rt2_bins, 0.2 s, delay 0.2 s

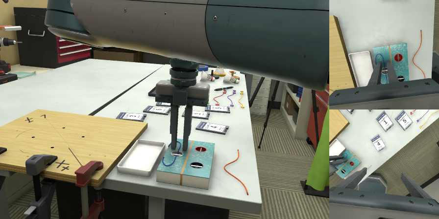R 656 -130 228, 0 0 -100, 0 -100 0, 128. L 646 146 42, 0 0 -100, -66 -75 0, 19. Camera 39 532 377, 83 -46 -32, -47 -88 4

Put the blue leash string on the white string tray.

0 128 128 128 128 128 128 0 129 127 128 128 128 128 255
